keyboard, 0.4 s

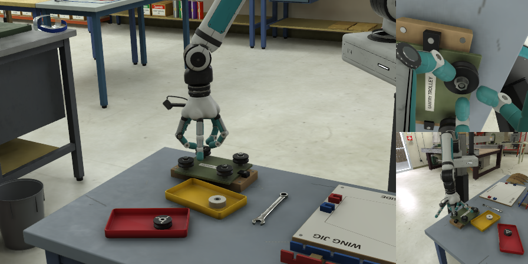R -10 628 1568, 3 100 -4, 97 -1 25, 34, tips 0 -25 133, 113 -36 129, 15 20 132, -14 21 133, -113 -37 129. Base. Camera 690, -1 35 94, 100 4 0

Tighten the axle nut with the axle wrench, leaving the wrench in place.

> d18 r32 s17 q7
